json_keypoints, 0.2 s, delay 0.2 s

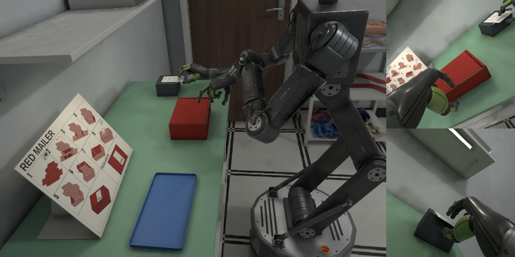R 615 -335 899, 87 2 -49, 49 0 87, 29, tips 15 25 125, 24 69 125, 6 69 126, -10 40 66, -22 39 59. L 408 10 937, 14 1 -99, -99 -1 -14, 61, tips 14 -19 125, 23 -68 125, 4 -123 122, -10 -40 66, -21 -39 60. Base. Camera 308 1133 1517, 16 -83 -53, -99 -13 -8
{"right": {"points": [510.2, -337.2, 958.0, 602.6, -334.9, 877.5, 626.9, -334.7, 920.6], "thumb": [15.0, 24.8, 124.6], "index": [23.8, 69.4, 125.3], "middle": [6.5, 69.1, 125.5], "ring": [-9.9, 40.0, 66.1], "little": [-21.6, 38.8, 59.3]}, "left": {"points": [391.6, 9.1, 1056.3, 367.7, 9.6, 931.9, 448.1, 10.3, 943.0], "thumb": [14.5, -19.4, 124.7], "index": [22.9, -67.9, 124.7], "middle": [4.2, -123.2, 121.9], "ring": [-10.0, -40.1, 65.9], "little": [-21.2, -38.8, 59.7]}, "base": [0.0, 0.0, 0.000]}

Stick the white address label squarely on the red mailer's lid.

{"right": {"points": [510.2, -337.6, 958.5, 605.5, -335.3, 883.4, 623.8, -335.2, 915.6], "thumb": [15.0, 30.8, 124.6], "index": [23.8, 64.4, 125.3], "middle": [6.5, 61.8, 125.6], "ring": [-9.9, 39.9, 66.1], "little": [-21.3, 38.7, 59.3]}, "left": {"points": [391.5, 9.1, 1056.2, 367.9, 9.5, 931.8, 447.9, 10.2, 942.9], "thumb": [14.3, -19.2, 124.6], "index": [22.9, -68.1, 124.8], "middle": [4.7, -123.3, 122.4], "ring": [-10.0, -40.0, 65.9], "little": [-20.8, -38.8, 59.7]}}
